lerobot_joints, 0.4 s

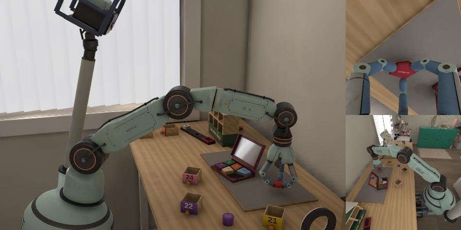R joints 21 40 49 5 79 -138, 608 -223 805, 0 0 -100, -44 90 0, 36, tips 0 -25 132, 24 13 133, -23 13 133. Torso joints 52. Base. Camera -24 -1342 1467, 21 93 -31, 97 -23 -1
{"j1.pos": 21.3, "j2.pos": 39.6, "j3.pos": 49.2, "j4.pos": 5.0, "j5.pos": 78.5, "j6.pos": -137.7, "grip.pos": 26, "thumb_x.pos": 0.0, "thumb_y.pos": -24.9, "thumb_z.pos": 132.4, "index_x.pos": 23.7, "index_y.pos": 12.7, "index_z.pos": 133.0, "middle_x.pos": -23.4, "middle_y.pos": 12.7, "middle_z.pos": 132.8, "t1.pos": 51.5, "forward.pos": 0.0, "left.pos": 0.0, "turn_left.pos": 0.0}

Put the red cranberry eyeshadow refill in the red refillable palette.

{"j1.pos": 17.8, "j2.pos": 23.0, "j3.pos": 77.2, "j4.pos": 4.3, "j5.pos": 67.2, "j6.pos": -133.9, "grip.pos": 15, "thumb_x.pos": 0.0, "thumb_y.pos": -20.9, "thumb_z.pos": 130.6, "index_x.pos": 15.4, "index_y.pos": 9.3, "index_z.pos": 129.0, "middle_x.pos": -15.4, "middle_y.pos": 8.8, "middle_z.pos": 129.0, "t1.pos": 51.6, "forward.pos": 0.1, "left.pos": 0.1, "turn_left.pos": 0.0}
